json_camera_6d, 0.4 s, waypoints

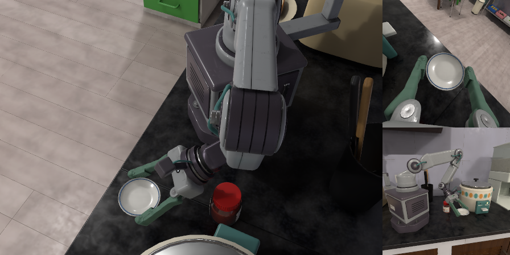R -94 128 739, -80 47 37, -23 -81 55, 79. Camera 1609, 0 -58 -82
{"arm": {"position": [-0.094, 0.128, 0.739], "rotation": [-0.555, -0.355, -0.752, -0.225, -0.807, 0.547], "gripper": 0.079}}

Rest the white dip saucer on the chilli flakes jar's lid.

{"arm": {"position": [0.005, 0.093, 0.706], "rotation": [-0.566, -0.427, -0.705, -0.065, -0.829, 0.555], "gripper": 0.060}}
